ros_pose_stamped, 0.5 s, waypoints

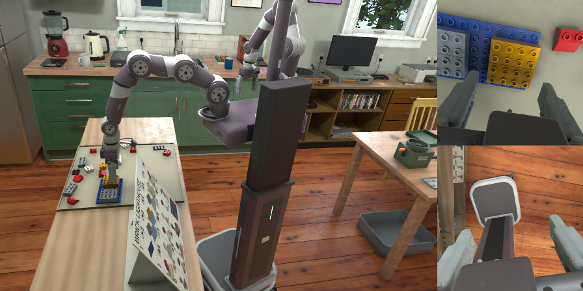R 303 -172 303, 0 0 -100, 0 -100 0, 94. L 182 594 69, 0 1 -100, 93 -37 0, 76. Base. Camera -953 863 866, 71 -50 -50, -54 -84 8
right_pose: {position: {x: 0.3034, y: -0.1718, z: 0.3032}, orientation: {x: 1.000, y: 0.000, z: -0.001, w: 0.000}}
right_gripper: {position: 0.0940}
left_pose: {position: {x: 0.1821, y: 0.5939, z: 0.0691}, orientation: {x: -0.827, y: -0.562, z: -0.005, w: 0.003}}
left_gripper: {position: 0.0764}
base: {forward: 0.0000, left: 0.0000, turn_left: 0.000}

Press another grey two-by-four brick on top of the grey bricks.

right_pose: {position: {x: 0.3040, y: -0.1746, z: 0.3032}, orientation: {x: 1.000, y: 0.000, z: -0.001, w: 0.000}}
left_pose: {position: {x: 0.1827, y: 0.5911, z: 0.0691}, orientation: {x: -0.827, y: -0.563, z: -0.004, w: 0.001}}
base: {forward: -0.0061, left: 0.0239, turn_left: -0.095}
